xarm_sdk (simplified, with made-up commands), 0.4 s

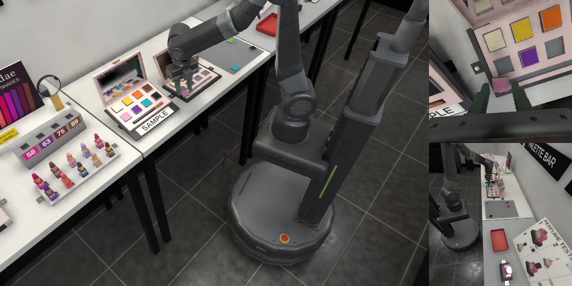R 472 122 900, 0 0 -100, -49 -87 0, 38. Camera -49 921 1708, 28 -58 -77, -89 -45 1
arm.set_servo_cartesian([471.6, 121.9, 899.6, 179.8, 0.0, -29.0])
arm.set_gripper_position(293)

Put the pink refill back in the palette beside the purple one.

arm.set_servo_cartesian([471.5, 122.5, 890.6, 179.9, -0.1, -29.0])
